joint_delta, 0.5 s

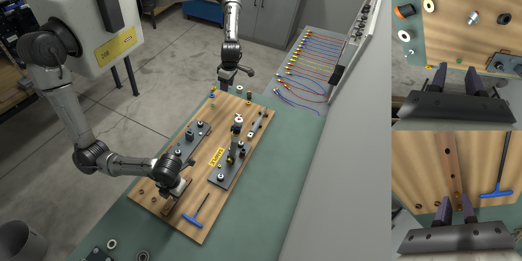R joints 18 16 -10 97 19 -112 -77, 490 -271 73, 0 0 -100, 100 0 0, 24. L joints 88 55 -115 117 76 -67 64, 433 270 160, 0 0 -100, -1 -100 0, 40. Torso joints 470. Base. Camera 754 -534 865, -33 54 -77, 86 51 -1

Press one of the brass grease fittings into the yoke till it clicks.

R491500492469496541492500 B500500500
